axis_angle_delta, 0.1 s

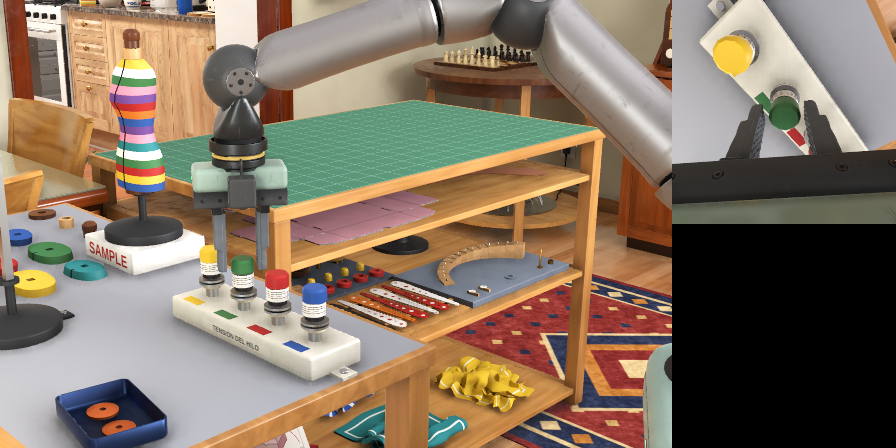R 628 72 95, 0 0 -100, -89 -45 0, 37. Base. Camera 207 1084 465, 27 -92 -29, -96 -28 0

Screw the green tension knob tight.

rotation: 0.00 0.00 1.00 26.5
base: 0.0 0.0 0.0
